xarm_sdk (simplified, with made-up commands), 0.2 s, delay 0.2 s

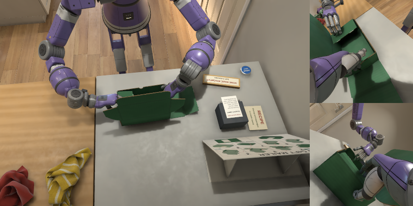R 481 -115 70, 33 50 -80, -10 86 50, 49, tips 15 14 124, 21 81 125, 4 76 125, -12 77 122. L 462 158 68, 0 30 -95, -5 95 30, 0, tips 64 -96 80, 23 -80 105, 5 -84 111, -14 -78 106. Base. Camera 963 -50 1030, -45 9 -89, 21 98 -1
right.set_servo_cartesian([481.0, -115.0, 70.1, 148.0, 19.4, 175.0])
right.set_gripper_position(434)
right.move_thumb(14.5, 14.5, 124.3)
right.move_index(21.0, 80.7, 125.2)
right.move_middle(4.3, 76.4, 125.3)
right.move_ring(-12.4, 77.1, 121.8)
left.set_servo_cartesian([461.9, 157.8, 68.5, 162.5, 1.1, -177.5])
left.set_gripper_position(0)
left.move_thumb(64.3, -95.7, 79.8)
left.move_index(23.0, -79.6, 105.0)
left.move_middle(5.2, -84.2, 111.4)
left.move_ring(-13.6, -78.1, 105.9)
base.move(0.0, 0.0, 0.0)

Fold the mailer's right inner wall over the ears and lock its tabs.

right.set_servo_cartesian([490.1, -116.5, 57.2, 164.9, 17.2, 175.3])
right.set_gripper_position(357)
right.move_thumb(15.2, 21.5, 124.3)
right.move_index(20.4, 76.9, 125.3)
right.move_middle(4.4, 74.7, 125.2)
right.move_ring(-12.4, 72.1, 121.7)
left.set_servo_cartesian([460.2, 161.1, 56.9, 160.1, -0.4, -177.3])
left.move_thumb(63.5, -96.5, 79.9)
left.move_index(25.1, -83.0, 107.5)
left.move_middle(5.2, -84.0, 111.4)
left.move_ring(-15.6, -82.1, 107.9)
